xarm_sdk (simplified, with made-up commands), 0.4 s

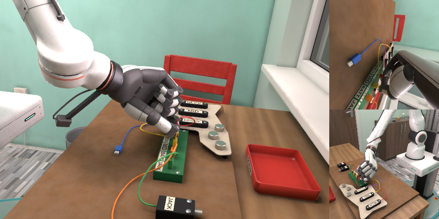R 613 30 821, 82 -4 -57, -2 100 -9, 0, tips 22 52 154, 26 81 157, 9 64 89, -15 61 79, -31 59 72. Base. Camera 645 -515 1106, -12 91 -40, 99 15 6
arm.set_servo_cartesian([613.4, 30.5, 821.1, -170.9, 55.0, -171.6])
arm.set_gripper_position(0)
arm.move_thumb(22.0, 52.0, 153.9)
arm.move_index(25.7, 80.5, 156.6)
arm.move_middle(9.1, 63.6, 88.8)
arm.move_ring(-14.6, 60.8, 79.4)
arm.move_little(-31.1, 59.1, 72.1)
base.move(0.0, 0.0, 0.0)

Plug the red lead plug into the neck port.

arm.set_servo_cartesian([613.0, 29.8, 818.1, -170.8, 54.8, -171.6])
arm.set_gripper_position(4)
arm.move_thumb(27.5, 74.0, 142.9)
arm.move_index(30.2, 58.5, 143.6)
arm.move_middle(9.1, 63.7, 88.7)
arm.move_ring(-15.0, 61.3, 79.0)
arm.move_little(-30.2, 58.6, 72.5)
base.move(-0.1, 0.0, 0.0)
